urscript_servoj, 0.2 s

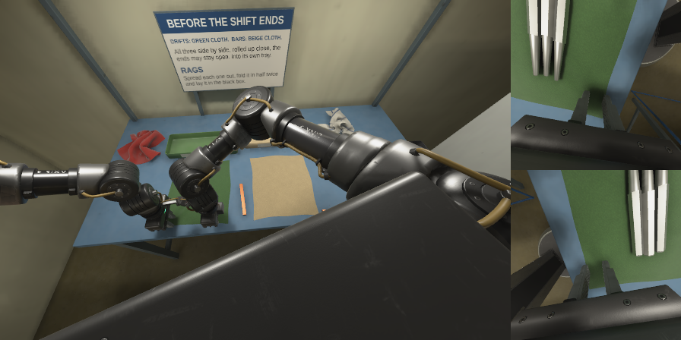R joints 79 -10 -115 97 -69 -14 124, 358 36 14, 0 0 -100, 95 -30 0, 24. L joints 86 24 -125 113 -56 -17 67, 413 197 15, 0 0 -100, -95 30 0, 24. Torso joints 836. Base. Head -23 57. Camera 114 -27 668, 50 -21 -84, -39 -92 0
servoj([1.3738, -0.1717, -1.9996, 1.6938, -1.2051, -0.2365, 2.1694]) # right
rq_move(199) # right
servoj([1.5030, 0.4232, -2.1872, 1.9653, -0.9829, -0.2894, 1.1697]) # left
rq_move(199) # left
set_torso([0.836])
set_base([0.000, 0.000, 0.0000])
set_head([-0.4011, 1.0013])

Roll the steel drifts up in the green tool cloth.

servoj([1.3691, -0.1716, -2.0025, 1.6898, -1.2022, -0.2403, 2.1657]) # right
servoj([1.4971, 0.4224, -2.1877, 1.9576, -0.9795, -0.2911, 1.1631]) # left
set_base([0.000, 0.000, 0.0001])
set_head([-0.3987, 1.0006])
